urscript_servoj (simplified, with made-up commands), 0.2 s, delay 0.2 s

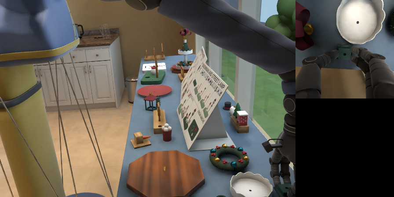R joints 80 37 -122 49 -56 17 19, 907 -552 40, -1 1 -100, -2 100 1, 32, tips 0 -28 176, 15 27 178, -15 27 178. Torso joints 914. Base. Camera 551 -1171 570, -4 94 -35, 100 2 -8
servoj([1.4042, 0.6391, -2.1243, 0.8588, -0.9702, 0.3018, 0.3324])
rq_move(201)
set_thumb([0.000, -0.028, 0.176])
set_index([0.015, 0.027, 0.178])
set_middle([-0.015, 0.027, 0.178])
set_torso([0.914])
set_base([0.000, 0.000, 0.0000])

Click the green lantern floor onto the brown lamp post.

servoj([1.5000, 0.7251, -2.1265, 1.0737, -1.0068, 0.2299, 0.4442])
rq_move(227)
set_thumb([0.000, 0.003, 0.162])
set_index([0.015, 0.000, 0.168])
set_middle([-0.015, -0.001, 0.167])
set_torso([0.913])
set_base([0.000, 0.000, 0.0002])
